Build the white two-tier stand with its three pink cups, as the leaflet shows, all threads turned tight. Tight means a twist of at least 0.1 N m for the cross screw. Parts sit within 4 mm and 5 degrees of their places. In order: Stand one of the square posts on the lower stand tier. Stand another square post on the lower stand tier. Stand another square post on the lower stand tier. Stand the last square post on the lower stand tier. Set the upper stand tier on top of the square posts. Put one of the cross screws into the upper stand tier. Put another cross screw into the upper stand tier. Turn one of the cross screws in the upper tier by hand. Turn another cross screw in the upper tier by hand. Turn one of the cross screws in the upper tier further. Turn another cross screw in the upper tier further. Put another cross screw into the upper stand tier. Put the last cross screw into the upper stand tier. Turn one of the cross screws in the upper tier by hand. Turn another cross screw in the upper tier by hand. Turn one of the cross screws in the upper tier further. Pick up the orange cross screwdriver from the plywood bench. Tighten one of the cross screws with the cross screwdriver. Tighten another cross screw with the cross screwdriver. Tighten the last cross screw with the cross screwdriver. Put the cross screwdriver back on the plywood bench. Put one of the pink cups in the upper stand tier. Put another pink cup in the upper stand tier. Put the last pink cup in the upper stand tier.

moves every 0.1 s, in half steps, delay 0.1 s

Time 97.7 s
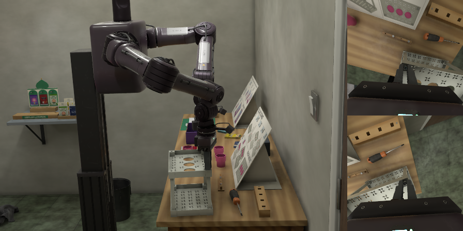C513 R524646664500600500461500408010e486548608 L524646723500600500503500400009e532531782

R499500501500614500500e500508503 L498500504500616500500e497496497
R497500503500614500500 L498500504499616499500e500498500
R498500504500616500500 L499500501499614499500e500502500
R497500503500616500500 L499500501500614500500e501504504
R499500501500616500500 L499500501500616500500e500498497
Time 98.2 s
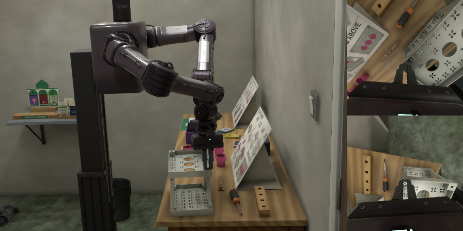C513 R524646664501600500400501493010e485551608 L524646723500600500413500451009e531528780

R499500501500614500500 L499500501499616499500e500500500
R497500503500614500500 L497500503499614499500e500504503
R497500503500616500500 L497500503500614500500e500500497
R497500503500616500500 L499500501500616500500e500502497
R499500501500614500500 L499500501499616499500
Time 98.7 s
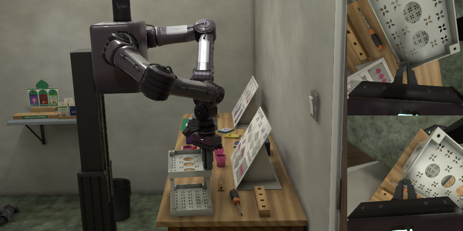C513 R524646664500600500439500579010e483554608 L524646724500600500411500546009e531528780

R499500501500614500500 L499500501499616499500
R499500501501608499500 L499500501501608499500
R497500503500576500500 L497500503501576499500
R497500503500542500500 L497500503500542500500
R500500503500526500500 L498500504500524500500
